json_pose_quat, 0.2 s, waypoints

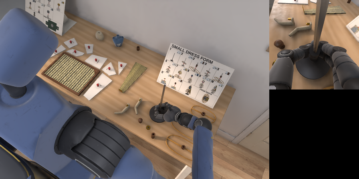R 582 -205 818, 21 76 -62, 96 -26 0, 0, tips 0 -11 174, 15 0 173, -15 16 177. Base. Camera -38 -420 2087, 45 28 -85, 53 -85 0
{"arm": {"position": [0.582, -0.205, 0.818], "rotation": [0.265, -0.714, -0.546, -0.349], "gripper": 0.000, "thumb": [0.000, -0.011, 0.174], "index": [0.015, 0.000, 0.173], "middle": [-0.015, 0.016, 0.177]}, "base": [0.000, 0.000, 0.000]}

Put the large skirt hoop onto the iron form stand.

{"arm": {"position": [0.587, -0.217, 0.820], "rotation": [0.264, -0.715, -0.546, -0.349], "thumb": [0.000, 0.009, 0.164], "index": [0.015, -0.011, 0.168], "middle": [-0.015, -0.006, 0.168]}}
